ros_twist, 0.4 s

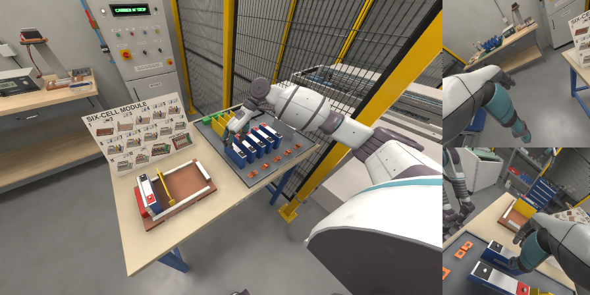R 578 -331 131, 1 4 -100, -9 100 4, 37, tips 21 29 154, 30 86 154, 5 87 154. L 456 519 330, 1 0 -100, -94 -34 0, 119, tips 21 13 152, 30 -130 154, 6 -130 154. Base. Head -28 46. Camera 169 -38 618, 61 -33 -72, -47 -88 0

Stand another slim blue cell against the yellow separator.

right_twist: {linear: {x: 0.002, y: -0.007, z: -0.002}, angular: {x: 0.00, y: 0.01, z: 0.00}}
right_gripper: {position: 0.037}
right_thumb: {thumb_x: 0.000, thumb_y: 0.000, thumb_z: 0.000}
right_index: {index_x: 0.000, index_y: 0.000, index_z: 0.000}
right_middle: {middle_x: 0.000, middle_y: 0.000, middle_z: 0.000}
left_twist: {linear: {x: 0.000, y: 0.000, z: 0.000}, angular: {x: 0.00, y: 0.00, z: 0.00}}
left_gripper: {position: 0.119}
left_thumb: {thumb_x: 0.000, thumb_y: 0.000, thumb_z: 0.000}
left_index: {index_x: 0.000, index_y: 0.000, index_z: 0.000}
left_middle: {middle_x: 0.000, middle_y: 0.000, middle_z: 0.000}
cmd_vel: {linear: {x: 0.000, y: 0.000}, angular: {z: 0.000}}
head: {pan: 0.00, tilt: 0.00}
